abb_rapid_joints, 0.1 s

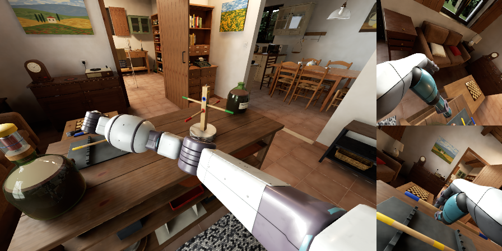R joints 100 4 -64 61 6 -54 59, 1051 138 85, 47 5 -88, 88 7 48, 7, tips 21 44 153, 33 71 155, 9 71 154. L joints 56 53 24 127 43 -104 112, 649 534 358, 78 -37 -51, -23 -92 32, 119, tips 21 14 152, 30 -130 154, 6 -130 154. Torso joints 335. Base. Camera 244 -38 525, 75 -37 -54, -44 -90 0
T_ROB_R: MoveAbsJ [100.2,4.5,-64.0,61.3,6.3,-53.7,59.4], vmax, fine, tool0;
T_ROB_R: g_MoveTo 6.9;
T_ROB_R: Set_thumb [21.0,43.8,153.2];
T_ROB_R: Set_index [33.2,70.8,154.9];
T_ROB_R: Set_middle [8.9,71.3,154.3];
T_ROB_L: MoveAbsJ [55.5,53.1,24.4,127.4,43.4,-104.5,111.6], vmax, fine, tool0;
T_ROB_L: g_MoveTo 119.0;
T_ROB_L: Set_thumb [21.4,13.5,151.9];
T_ROB_L: Set_index [29.9,-129.6,153.6];
T_ROB_L: Set_middle [5.8,-130.1,154.5];
Set_torso [334.7];
Set_base [0.0,0.0,0.0];

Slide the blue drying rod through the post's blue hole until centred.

T_ROB_R: MoveAbsJ [98.6,11.9,-63.7,74.2,8.6,-57.3,58.2], vmax, fine, tool0;
T_ROB_R: g_MoveTo 0.0;
T_ROB_R: Set_thumb [23.1,60.0,148.0];
T_ROB_R: Set_index [31.8,62.3,152.0];
T_ROB_R: Set_middle [8.4,64.9,151.6];
T_ROB_L: MoveAbsJ [55.6,53.2,24.4,127.4,43.4,-104.6,111.6], vmax, fine, tool0;
T_ROB_L: Set_index [29.9,-129.5,153.6];
T_ROB_L: Set_middle [5.8,-130.0,154.5];
Set_base [0.0,-0.1,0.0];
